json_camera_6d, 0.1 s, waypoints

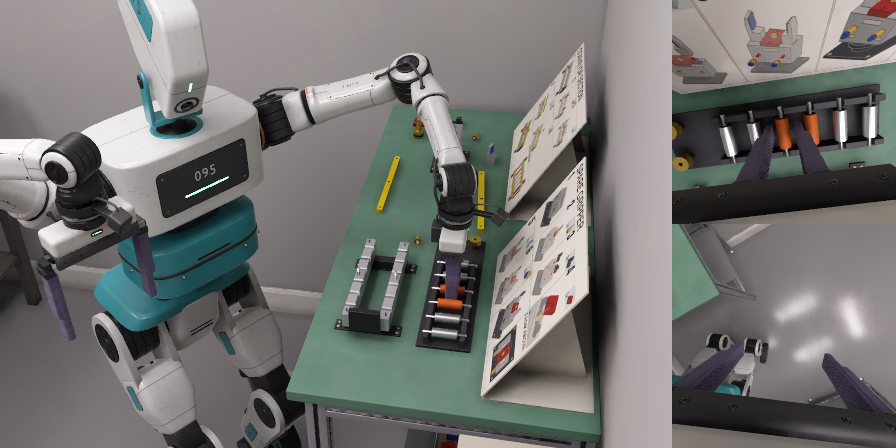R -342 127 1271, 5 82 57, -74 41 -53, 128. L 236 130 1697, 4 82 57, -22 57 -79, 34. Base. Camera 1956, -5 -82 -57
{"right": {"position": [-0.342, 0.127, 1.271], "rotation": [0.672, 0.396, -0.626, -0.739, 0.410, -0.534], "gripper": 0.128}, "left": {"position": [0.236, 0.130, 1.697], "rotation": [0.973, 0.093, -0.209, -0.224, 0.568, -0.792], "gripper": 0.034}, "base": [0.000, 0.000, 0.000]}

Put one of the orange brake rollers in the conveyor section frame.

{"right": {"position": [-0.342, 0.127, 1.271], "rotation": [0.672, 0.396, -0.626, -0.739, 0.410, -0.534], "gripper": 0.128}, "left": {"position": [0.236, 0.131, 1.697], "rotation": [0.973, 0.091, -0.211, -0.225, 0.560, -0.797], "gripper": 0.000}, "base": [-0.001, 0.000, 0.000]}
